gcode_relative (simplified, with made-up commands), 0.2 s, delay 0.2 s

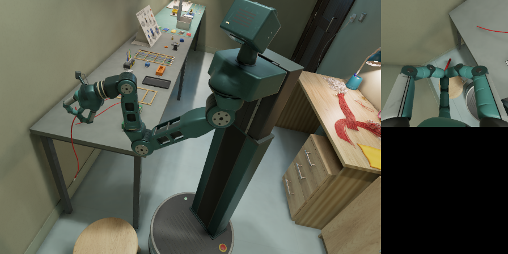R 481 -320 1060, 38 -41 -83, -87 15 -47, 2, tips 0 -9 137, 9 5 137, -8 5 137. Base. Camera 619 427 1620, -54 -56 -62, -79 58 16

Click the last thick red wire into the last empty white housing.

G91 G1 X0.3 Y0.2 Z17.0 A0.0 B0.0 C0.0 S0.0
